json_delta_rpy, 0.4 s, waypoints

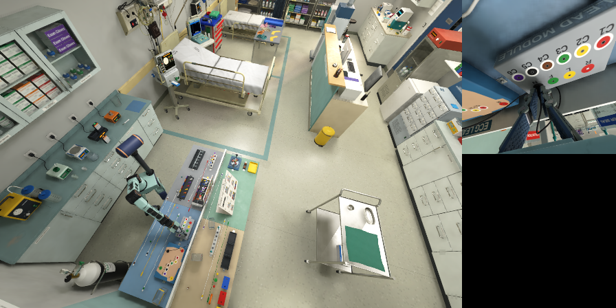R 686 238 922, 55 32 -77, -54 84 -3, 10. Base. Camera 1061 474 2764, -45 30 -84, 48 88 5

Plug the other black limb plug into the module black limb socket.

{"arm": {"position": {"x": -0.2, "y": -0.9, "z": 3.0}, "rotation": {"roll": 0.4, "pitch": -0.1, "yaw": 0.0}, "grip": 0.18}, "base": {"forward": -0.1, "left": 0.0, "turn_left": 0.0}}
